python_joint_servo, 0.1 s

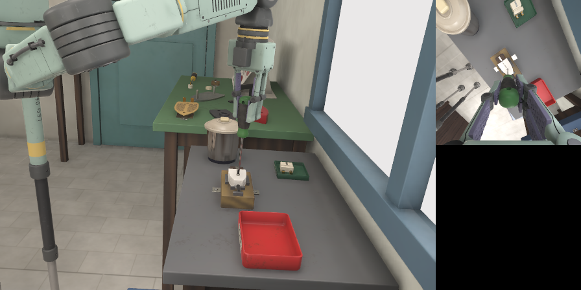R joints 34 106 -75 99 -71 102 -7, 687 147 915, 0 0 -100, 97 -25 0, 28. Torso joints 546. Base. Camera 879 -623 1123, -29 89 -35, 94 33 6
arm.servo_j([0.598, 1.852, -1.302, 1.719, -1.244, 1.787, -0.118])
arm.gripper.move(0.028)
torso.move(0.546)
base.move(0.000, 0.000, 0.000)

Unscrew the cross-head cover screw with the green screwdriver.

arm.servo_j([0.593, 1.843, -1.296, 1.723, -1.250, 1.792, -0.632])
arm.gripper.move(0.019)
